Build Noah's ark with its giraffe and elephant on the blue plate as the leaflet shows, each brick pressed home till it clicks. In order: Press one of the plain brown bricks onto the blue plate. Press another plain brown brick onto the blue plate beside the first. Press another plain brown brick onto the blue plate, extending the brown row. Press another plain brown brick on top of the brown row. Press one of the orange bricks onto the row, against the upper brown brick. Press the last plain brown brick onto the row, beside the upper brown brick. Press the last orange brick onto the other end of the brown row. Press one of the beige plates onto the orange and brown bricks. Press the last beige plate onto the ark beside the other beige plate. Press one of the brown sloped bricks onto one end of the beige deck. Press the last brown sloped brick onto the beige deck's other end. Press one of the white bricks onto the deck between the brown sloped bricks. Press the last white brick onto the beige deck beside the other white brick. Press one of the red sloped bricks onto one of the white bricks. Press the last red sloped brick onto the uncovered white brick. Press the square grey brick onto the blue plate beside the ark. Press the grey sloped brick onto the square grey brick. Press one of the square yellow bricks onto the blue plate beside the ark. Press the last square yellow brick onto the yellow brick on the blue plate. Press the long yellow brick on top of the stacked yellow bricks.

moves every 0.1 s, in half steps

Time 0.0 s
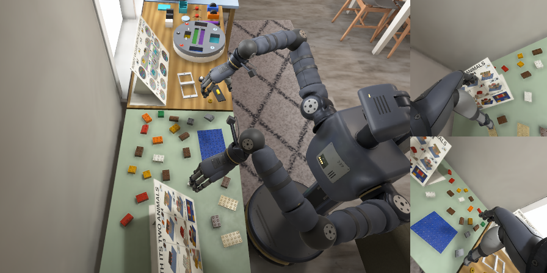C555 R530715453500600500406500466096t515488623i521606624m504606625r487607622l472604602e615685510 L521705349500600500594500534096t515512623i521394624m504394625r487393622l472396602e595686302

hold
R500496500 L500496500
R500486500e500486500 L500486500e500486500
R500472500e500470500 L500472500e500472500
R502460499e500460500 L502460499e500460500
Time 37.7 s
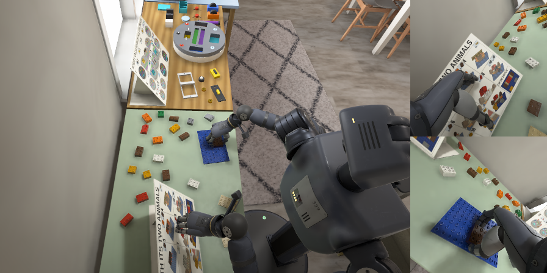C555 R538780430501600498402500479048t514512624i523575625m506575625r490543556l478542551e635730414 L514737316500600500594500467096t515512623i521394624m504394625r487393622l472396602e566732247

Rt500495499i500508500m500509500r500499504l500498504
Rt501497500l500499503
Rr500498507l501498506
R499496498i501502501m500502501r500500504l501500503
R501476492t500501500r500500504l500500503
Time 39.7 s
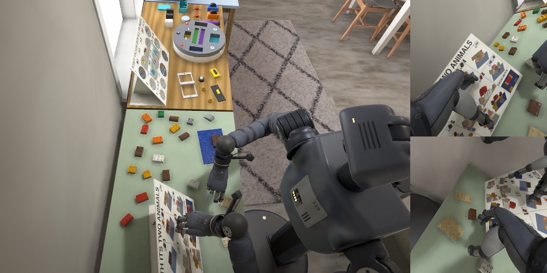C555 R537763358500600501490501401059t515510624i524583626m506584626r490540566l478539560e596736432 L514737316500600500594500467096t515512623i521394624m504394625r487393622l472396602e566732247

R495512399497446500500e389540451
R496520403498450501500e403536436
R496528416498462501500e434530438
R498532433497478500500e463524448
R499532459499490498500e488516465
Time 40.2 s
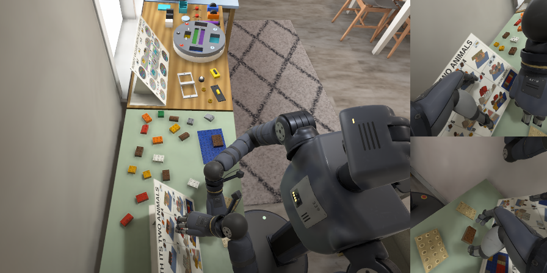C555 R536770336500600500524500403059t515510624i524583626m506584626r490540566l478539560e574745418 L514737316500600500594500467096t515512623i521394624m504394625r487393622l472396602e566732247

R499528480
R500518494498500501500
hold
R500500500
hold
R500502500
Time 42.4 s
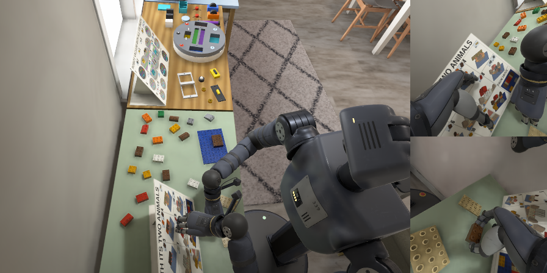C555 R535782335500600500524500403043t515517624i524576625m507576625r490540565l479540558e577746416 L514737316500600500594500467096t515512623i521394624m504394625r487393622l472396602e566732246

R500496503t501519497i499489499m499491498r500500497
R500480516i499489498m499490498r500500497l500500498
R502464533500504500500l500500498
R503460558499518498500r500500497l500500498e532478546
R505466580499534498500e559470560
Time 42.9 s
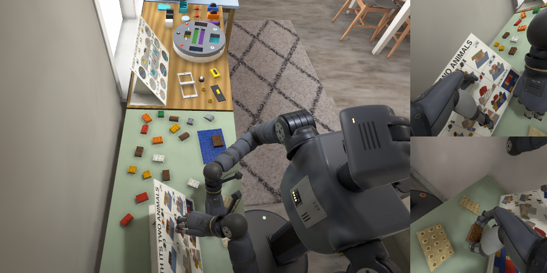C555 R535776342500600500518500402042t515517624i524575625m506575625r490540561l479540555e580743422 L514737316500600500594500467096t515512623i521394624m504394625r487393622l472396602e566732246

R508474588500546500500i499491498r500501497l500501498e580462563
R506480587503552500500e591458551
R505484585502554499500e598458534
R504488584500554500500r500501498l500501498e602462520
R504492584500554500500e600466506
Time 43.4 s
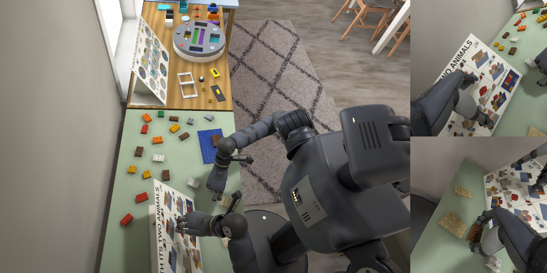C555 R537771363500600499477499403042t515517624i524575625m506575625r490541558l478541553e605732434 L514737316500600500594500467096t515512623i521394624m504394625r487393622l472396602e566732246

R504492584502554499500e600470493
R505492585502554499500r500501499
R505494585503554500500
R505496585503554500500
R505498585500556500500
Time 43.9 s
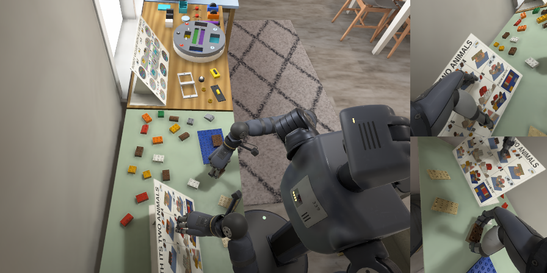C555 R538768388500600500429500430042t515517624i524575625m506575625r490542556l478542551e628725429 L514737316500600500594500467096t515512623i521394624m504394625r487393622l472396602e566732247

R505498585500556500500
R505500585502554499500e546500450
R505502585502552499500
R504506584500550500500
R504512578501536502500
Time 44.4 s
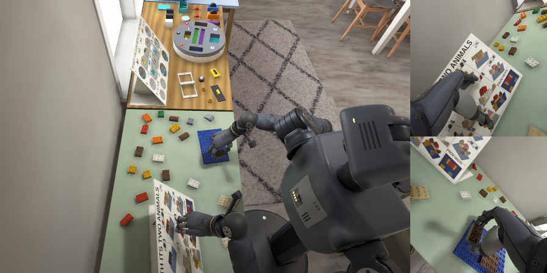C555 R539768409501600499405501468042t515517624i524575625m506575625r490543556l478542551e640724417 L514737316500600500594500467096t515512623i521394624m504394625r487393622l472396602e566732246

R504518566503520500500
R502522546502508499500
R501522526
R501514510
hold
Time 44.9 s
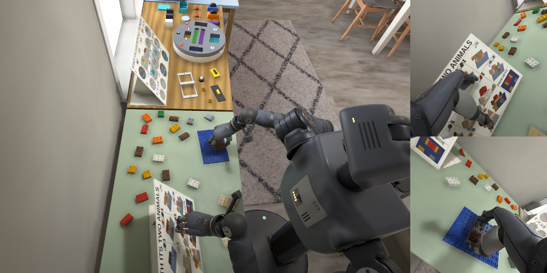C555 R540773422501600500402501481042t515517624i524575625m506575625r490543556l478542551e641723417 L514737316500600500594500467096t515512623i521394624m504394625r487393622l472396602e566732246

hold
hold
R500506500501500502500
R502512499
R502516499503498500500
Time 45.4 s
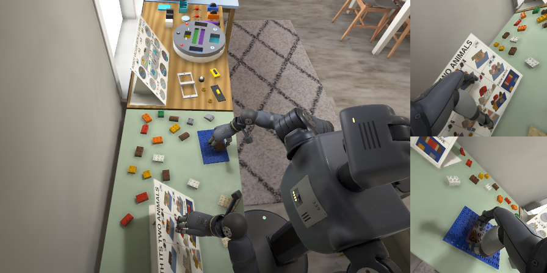C555 R540775422500600500402500481042t515517624i524575625m506575625r490543556l478542551e641724416 L514737316500600500594500467096t515512623i521394624m504394625r487393622l472396602e566732246

R500518500
R498516501
R500512503
R501506502
Rt500520496
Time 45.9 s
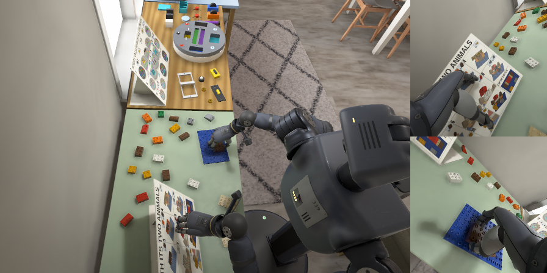C555 R540778423500600501402500480042t515517624i524575625m506575625r490543556l478542551e640724416 L514737316500600500594500467096t515512623i521394624m504394625r487393622l472396602e566732246

hold
R500500500
hold
R500502500
R500504503
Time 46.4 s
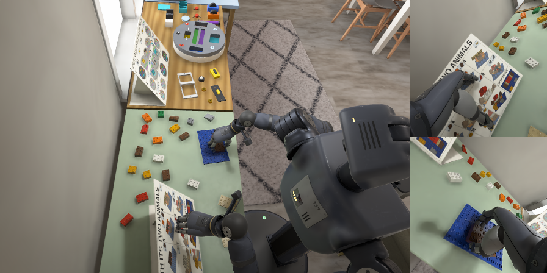C555 R540778423500600501402500480042t514517624i524575625m506575625r490543556l478542551e640724416 L514737316500600500594500467096t515512623i521394624m504394625r487393622l472396602e566732246

R500506503
R500504500
R500504500
R500504500
hold
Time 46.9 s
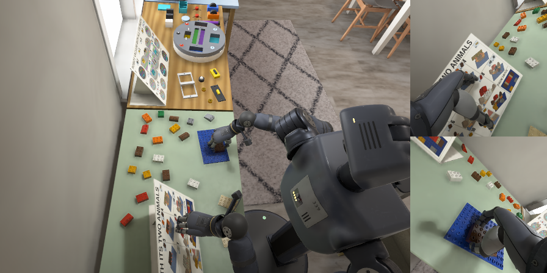C555 R540779423500600501402500480042t514517624i523575625m506575625r490543556l478542551e640725416 L514737316500600500594500467096t515512623i521394624m504394625r487393622l472396602e566732246

hold
R500510500t503529492i499486497m500486495
R500518500t504535489i499483496m500483494
R502522499500500500500t504536489
R502528499
R500528500
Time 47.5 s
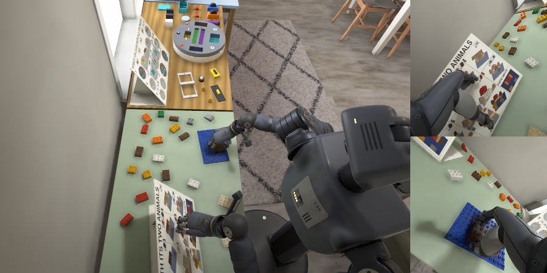C555 R540781423499600502402499481041t514517624i524574625m506574624r490543556l478542551e640725415 L515737316500600500594500467096t515512623i521394624m504394625r487393622l472396602e566732246

R502526499
R502526499
hold
R502518499
R503510500t503528493i499488498m500489497
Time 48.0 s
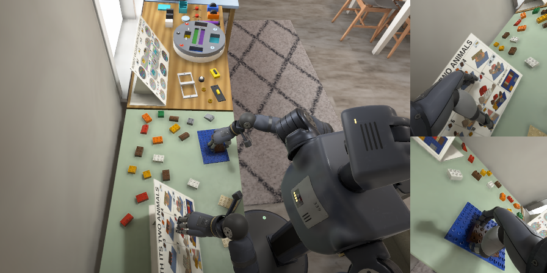C555 R539781423499600502402500481041t514517624i524573625m506573624r490543556l478542551e640725415 L515737316500600500594500467096t515512623i521394624m504394625r487393622l472396602e566732246

R502504499t501510499i499496500m500496500e502504496
R502500499t500499500i500501500m500501500e502504496
R502498499t500498500i500502500m500502500
R502496499t500497500i500503500m500503500
R500496500t500496500i500504500m500503500
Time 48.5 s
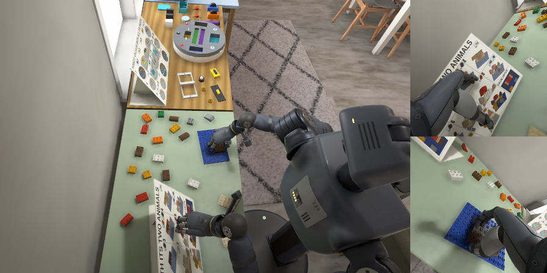C555 R540780423500600501402500480048t514514624i524577625m506577624r490543556l478542551e640726415 L514737316500600500594500467096t515512623i521394624m504394625r487393622l472396602e566732247

Rt500493500i500507500m500507500r500500503l501498502
Rt501496500m500506501r500499504l500499503
Rr500498507l500498506
R497496500r500499504
R492476499i500501500m500501500r499500504l500500503
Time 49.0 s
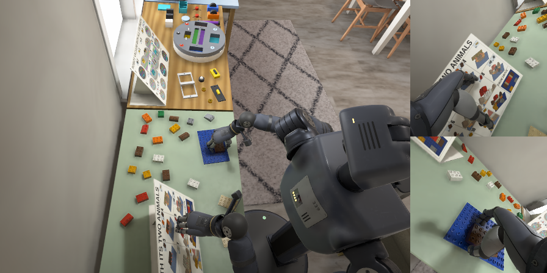C555 R539780423500600501402500480059t515509624i524583625m506583625r490541563l478539557e640726415 L514737316500600500594500467096t515512623i521394624m504394625r487393622l472396602e566732247

R480456499t500506500i500495500m500496500r500499504l501500503
R454446495500502500500m500495500r500499503
R425446493500504500500i500495500m500495500
R408456492500508500500t500504500i500496500m500496500
R400468491500510500500t500504500i500498501m500498500
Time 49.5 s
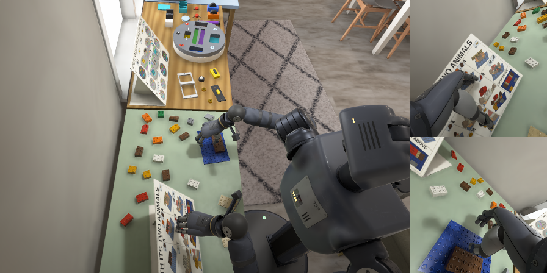C555 R525768421500600501401500483048t515515624i524577625m506578625r490540566l479539559e627731424 L514737316500600500594500467096t515512623i521394624m504394625r487393622l472396602e566732247

R397478491500510500500t501515498i499493499m500493498r500501498l500500498
R397484491498510501500t500503500i500499500m500498500r500501500l500499500
R397488491498510501500t500498500m500500501r500500501l500500501e389526509
R396490489500510500500m500503501l500500501
R396492489500510500500
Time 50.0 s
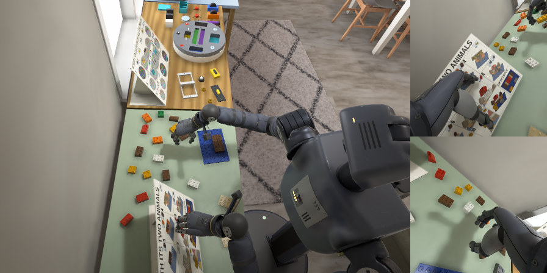C555 R494763418500600501400501494042t515518624i524575625m506576625r490540566l479539560e596738429 L514737316500600500594500467096t515512623i521394624m504394625r487393622l472396602e566732247

R396496489500510500500
R396498489500510503500
R396500489500510503500
R396502489498510501500
R397506491500510500500
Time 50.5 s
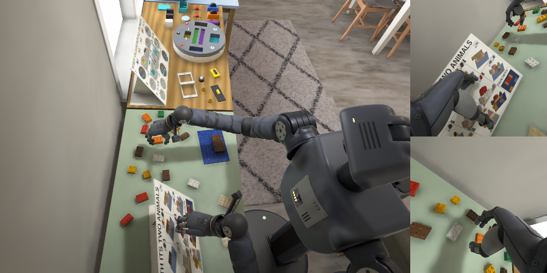C555 R466763416501600500400501503043t515518624i524575625m506576625r490540566l478539559e568738426 L514737316500600500594500467096t515512623i521394624m504394625r487393622l472396602e566732246

R399514490501510502500
R406520489500508503500
R423528490498506501500
R441534493
R464534494
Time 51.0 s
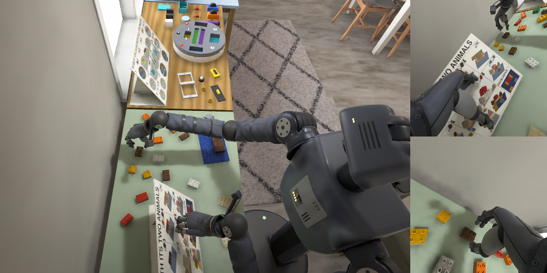C555 R446769414501600500400501509043t515518624i524575625m506576625r490540566l478539559e548735417 L514737316500600500594500467096t515512623i521394624m504394625r487393622l472396602e566732246

R483532496
R496520498
hold
hold
hold
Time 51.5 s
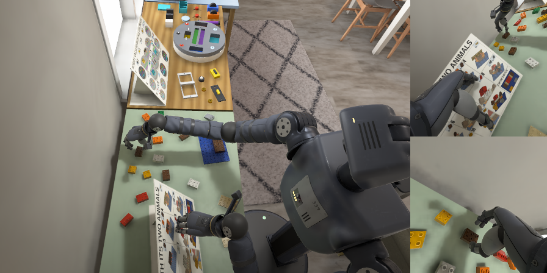C555 R444773414500600500400500509043t515518624i524575625m506576625r490540566l478539559e547735415 L514737316500600500594500467096t515512623i521394624m504394625r487393622l472396602e566732246

R501512502501502502500
R503524503
R503532500500502500500
R502530499
R500526500
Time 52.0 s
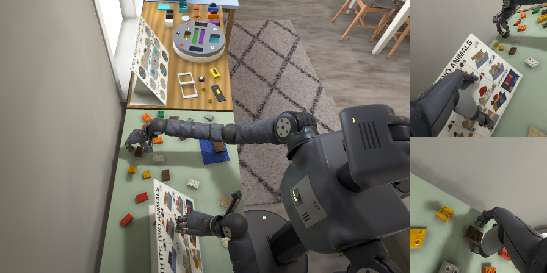C555 R444780414500600500401500510043t515518624i524575625m506576625r490540566l478539559e548736414 L514737316500600500594500467096t515512623i521394624m504394625r487393622l472396602e566732246

R501518502t500504500i500496500m500496500
R501512502t500505500m500495500
R500506500i500495500m500495500
Rt500504500i500496500m500495500
Rt500503500i500496500m500495500
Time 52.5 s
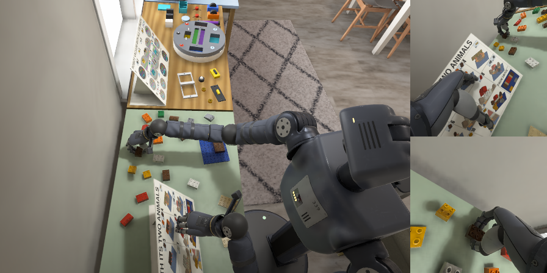C555 R444782414500600500401500510031t515523624i524569625m506570625r490540566l478539559e548736413 L514737316500600500594500467096t515512623i521394624m504394625r487393622l472396602e566732246

Rt500503500i500496500m500495500
Rt500501500i500495500m500495500
Ri499500500m500499500
Rt500508498i499498499m500497498r500500499
Rt501516496i499495498m500495497r500500497l501500497
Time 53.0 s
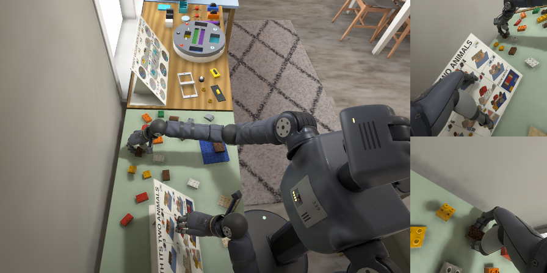C555 R444782414500600500401500510029t515523624i523567625m506567626r490540566l478539559e548736413 L514737316500600500594500467096t515512623i521394624m504394625r487393622l472396602e566732246

Rt501520495i499492498m500492497
R503496500t501518496r500500497
R510476502i499491498m499491497r500500497l501500498
R522452505500496500500r500500497l501500498
R549442511500482500500r500500497l500500498
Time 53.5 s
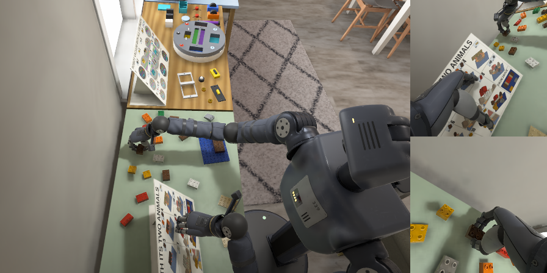C555 R447775415500600500400500508026t515525624i523567625m506567625r490540561l480539555e550736416 L514737316500600500594500467096t515512623i521394624m504394625r487393622l472396602e566732246

R574444515500468500500r500500497l500500498
R585454519500454500500
R587466518499446498500r500501497l500501498e566482565
R585478516499442498500
R585482516499442498500
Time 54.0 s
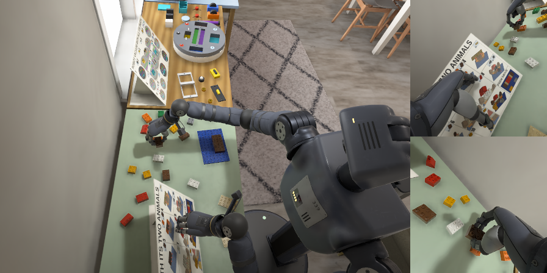C555 R468766419499600500405500468026t515525624i523567625m506567625r491541558l479540553e567733432 L514737316500600500594500467096t515512623i521394624m504394625r487393622l472396602e566732247

R587484518499442498500r499501499l500501499
R588488519499442498500
R589490518499444498500
R589492518499444498500r500501499l500501499
R588494519499442498500
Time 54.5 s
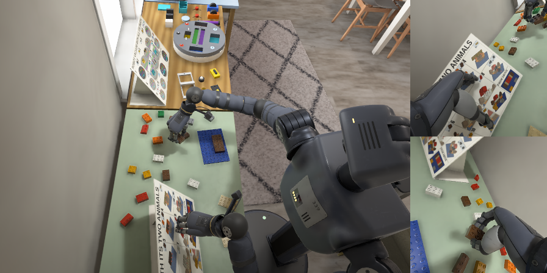C555 R493762424500600500438500422026t515525624i523567625m506567625r490542556l478542551e582726442 L514737316500600500594500467096t515512623i521394624m504394625r487393622l472396602e566732247

R588496519499442498500
R589498518499442498500
R591500520499442498500
R589502521502444499500
R588506519502444499500
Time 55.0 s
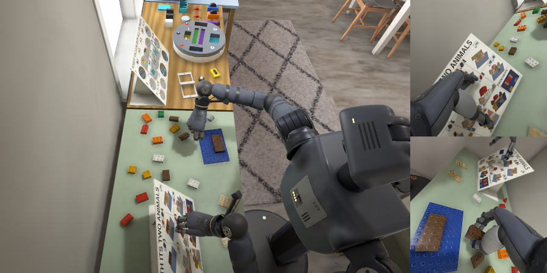C555 R517762429499600501485501401026t515525624i523567625m506567625r490542556l478542551e593721446 L514737316500600500594500467096t515512623i521394624m504394625r487393622l472396602e566732247

R589514518500444497500
R588522519499448498500e540466516
R578532517499462498500e542468512
R561538513499478498500
R538538507
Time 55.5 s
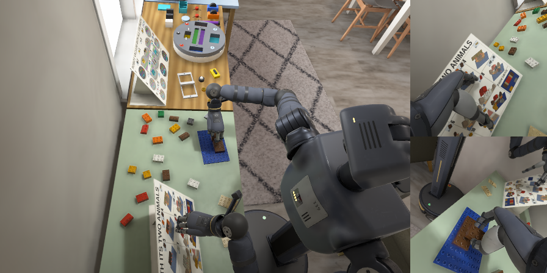C555 R535768433500600500519500402026t515525624i523567625m506567625r490542556l478542551e604715448 L514737316500600500594500467096t515512623i521394624m504394625r487393622l472396602e566732246

R518534503
R506520500502500499500
hold
hold
hold
R503500503
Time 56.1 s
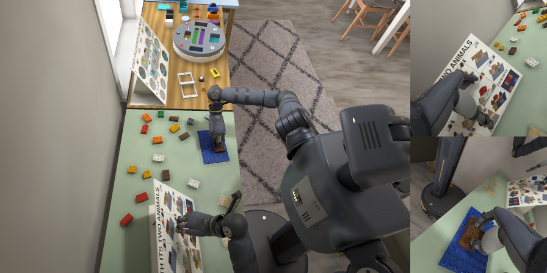C555 R538773434500600500520500402026t515525624i523567625m506567625r490542556l478542551e605716447 L514737316500600500594500467096t515512623i521394624m504394625r487393622l472396602e566732246

R502502506500498500500
hold
R500502500
hold
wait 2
R502502499
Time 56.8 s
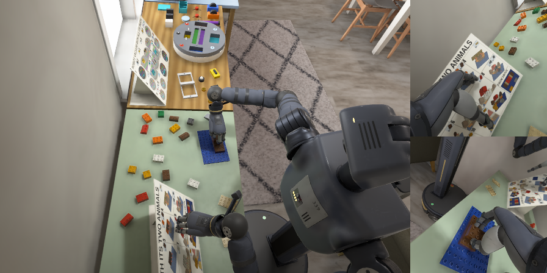C555 R538773434500600500521500402026t515525624i523567625m506567625r490542556l478542551e605716447 L514737316500600500594500467096t515512623i521394624m504394625r487393622l472396602e566732246

R502504499
R502504499
R500504500
R500504500
R500504500
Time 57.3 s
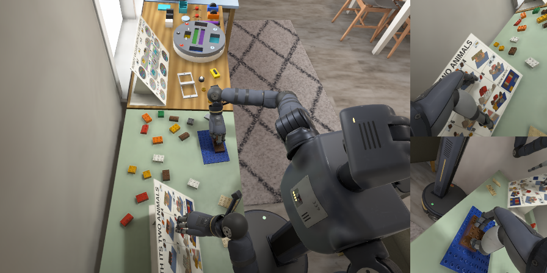C555 R538774434500600500521500402026t515525624i523567625m506567625r490542556l478542551e605716447 L514737316500600500594500467096t515512623i521394624m504394625r487393622l472396602e566732246

hold
R500504500
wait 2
R500502500
R500498500
R501498502
hold
R500502500
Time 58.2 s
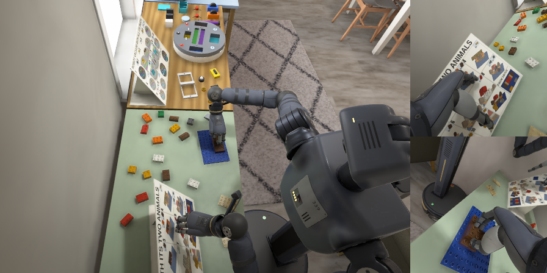C555 R538774434500600500521500402026t515525624i523567625m506567625r490542556l478542551e605716447 L514737316500600500594500467096t515512623i521394624m504394625r487393622l472396602e566732246

R500504500
hold
R500504500
hold
R500504500
Rt500517495m500492498r500501500
hold
R500506500t500521494i499490497m500490497
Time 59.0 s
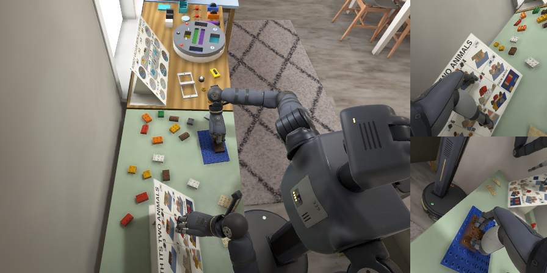C555 R538775434500600500521500402026t515525624i523567625m506567625r490542556l478542551e605717447 L514737316500600500594500467096t515512623i521394624m504394625r487393622l472396602e566732246

R500512500t502529490i499486496m499486495
R500518500t502530489i499485495m499485494
R500524500t502531488i498484495m499484494
R500526500499500498500
R501526502t503532488
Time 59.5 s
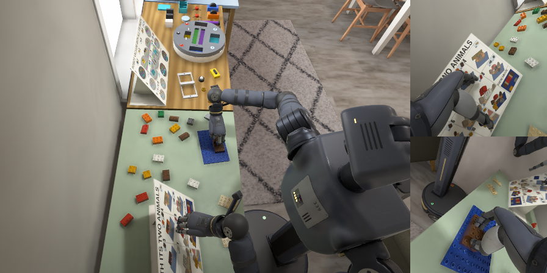C555 R538776434500600500521500402025t515525624i524566625m506566624r490543556l478542551e605717447 L515737316500600500594500467096t515512623i521394624m504394625r487393622l472396602e566732246

R500528503
R500526503
hold
R501518502
R501512502t502525493i499489497m500489496
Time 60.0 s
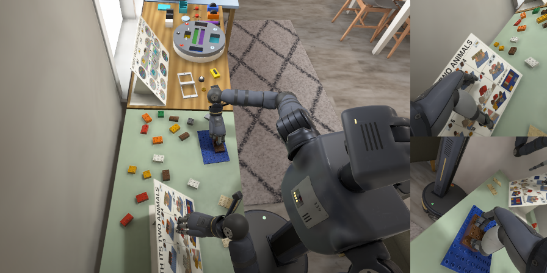C555 R538776434500600500521500402025t515525624i523566625m506565624r490543556l478542551e604717447 L515737316500600500594500467096t515512623i521394624m504394625r487393622l472396602e566732246

R500506503t501509498i500496499m500496499
R501500502t500499500i500501500m500501500
R501498502t500498500i500502500m500502500
R500498500t500497500i500503500m500503500
R500496500t500496500i500504500m500503500
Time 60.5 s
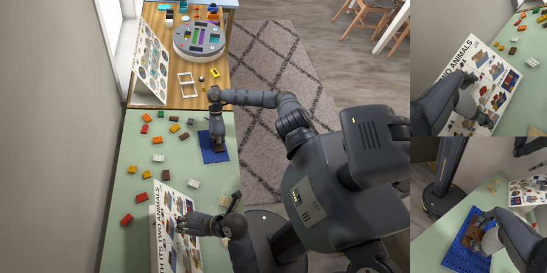C555 R538776434501600500521500402032t515522624i524569625m506569625r490543556l478542551e605717447 L514737316500600500594500467096t515512623i521394624m504394625r487393622l472396602e566732246

Rt500494500i500506500m500507500r500499502l500498504
Rt500496500i500505500r500498506l500499503
Ri500504500r500499504l501498506
Rr500499503l500500503
Rr500500502l500500503e500522487
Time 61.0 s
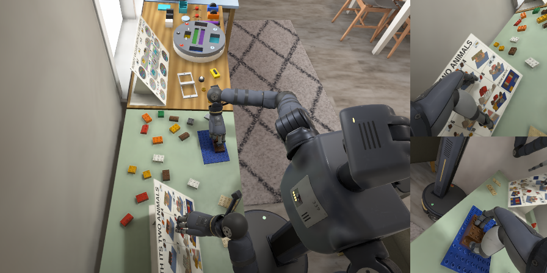C555 R538776434501600500521500402042t515518624i524575625m506575625r490541561l478540556e605717447 L514737316500600500594500467096t515512623i521394624m504394625r487393622l472396602e566732246

Rl500500502e498544470
Rr500500502e495554460
Rr500500502e490550458
Rr500500502l501500501e491534471
Rr500500502
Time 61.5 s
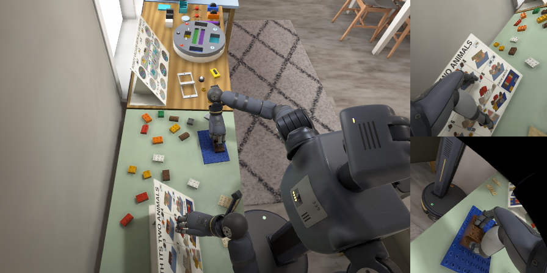C555 R538776434501600500521499402043t515517624i524575625m506575625r490541564l479540559e604728438 L514737316500600500594500467096t515512623i521394624m504394625r487393622l472396602e566732247

hold
Rr500499501l500499501
Rr500499501
hold
R489486496e495486515
R474464491500502500500t500498500i500503500m500503500e486466536
R447458482500514500500t500492500i500508500m500509500e474456543
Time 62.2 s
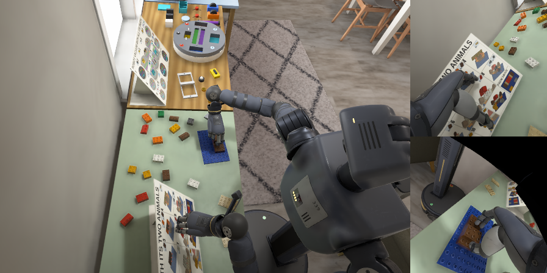C555 R536772434501600500520500402044t515517624i524576625m506576625r490540566l479539560e602725442 L514737316500600500594500467096t515512623i521394624m504394625r487393622l472396602e566732247

R423466472500532500500e462472530
R417478468500546500500e463500506
R423488472498556501500e474520488
R427494473498560501500
R430498473500558503500
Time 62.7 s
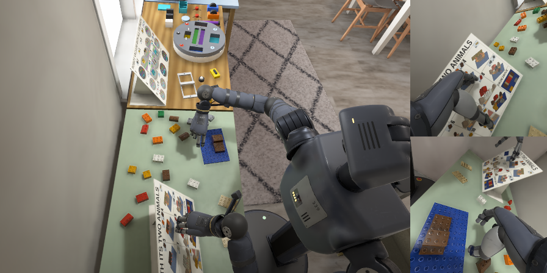C555 R516767426501600500479500402059t515510624i524583625m506584625r490540566l479539560e594725443 L514737316500600500594500467096t515512623i521394624m504394625r487393622l472396602e566732247

R428500475501558502500t500500501
R428500478500560500500
R428500483498560501500
R426500487500558503500
R425500496501558502500
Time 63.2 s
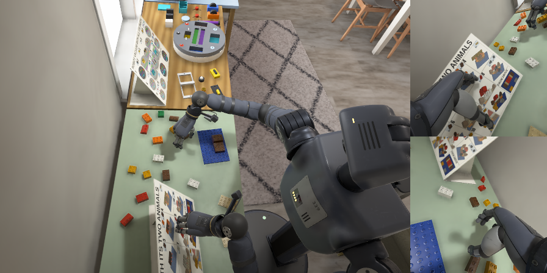C555 R496767421501600499432500427059t515509625i524583625m506584625r490540566l479539560e587730438 L514737316500600500594500467096t515512623i521394624m504394625r487393622l472396602e566732247

R426502503501560502500
R427502513501560502500
R429500522501558502500e458522470
R431500530501558502500
R435502538501558502500
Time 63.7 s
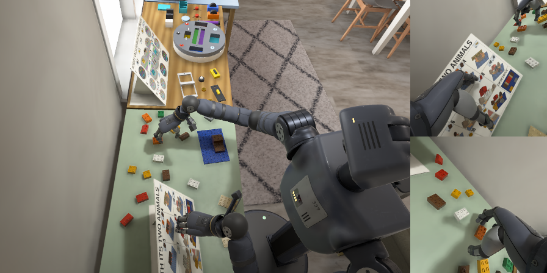C555 R477767425501600499404500472059t515510625i524583625m506584625r490540566l479539560e576735432 L514737316500600500594500467096t515512623i521394624m504394625r487393622l472396602e566732247

R440500547501560502500
R445500553501560502500
R450502556500558500500
R455502558502558499500
R457502561502560499500
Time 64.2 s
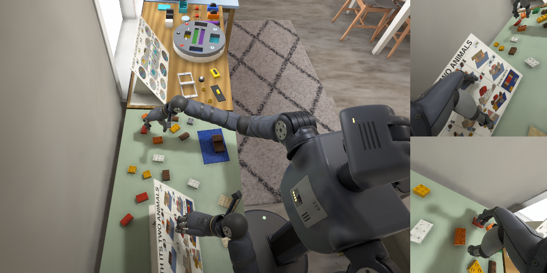C555 R462767439500600499403500526059t515510625i524583625m506584625r490540566l479539560e563737426 L514737316500600500594500467096t515512623i521394624m504394625r487393622l472396602e566732247

R457504563503560500500
R457506563503558500500
R457508563502558499500
R457512563500550500500
R457516561502536499500
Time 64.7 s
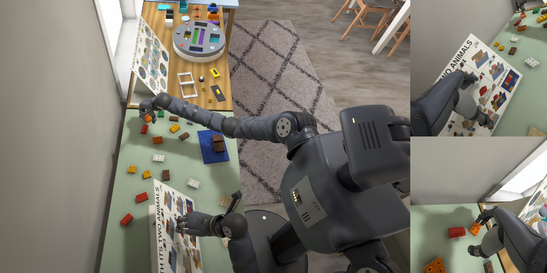C555 R452768454500600499426501568059t515510625i524583625m506584625r490540566l479539560e546731419 L514737316500600500594500467096t515512623i521394624m504394625r487393622l472396602e566732247

R466520550503520500500
R481524533
R492520515
hold
R500502500
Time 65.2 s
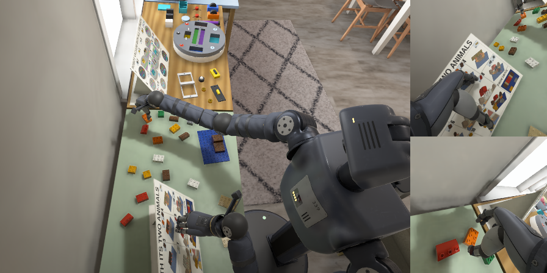C555 R445773463500600500435500576059t515510625i524583625m506584625r490540566l479539560e538725419 L514737316500600500594500467096t515512623i521394624m504394625r487393622l472396602e566732247

hold
hold
R501508502499502498500
R504520505
R503530503
